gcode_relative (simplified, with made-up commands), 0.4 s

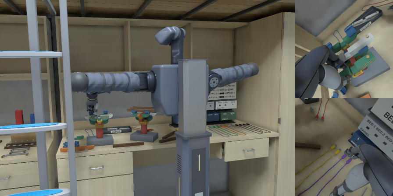R 383 -326 156, -18 20 -96, 96 26 -12, 96, tips 15 -12 123, 21 106 124, 4 106 125, -13 107 122, -28 104 102. L 373 413 193, 0 -1 -100, -99 13 0, 6, tips 15 -31 124, 16 -59 126, 7 -44 67, -10 -40 60, -21 -39 54. Base. Camera -1149 638 478, 93 -35 -11, -36 -93 -2

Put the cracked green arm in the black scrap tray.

T2 G91 G1 X-0.1 Y0.6 Z25.9 A-1.6 B0.1 C0.0 S0.0
T2 M100 (middle) 0.0 -0.1 -1.7
T2 M100 (ring) 0.1 -0.9 -0.5
T2 M100 (little) -1.0 -0.2 -0.9
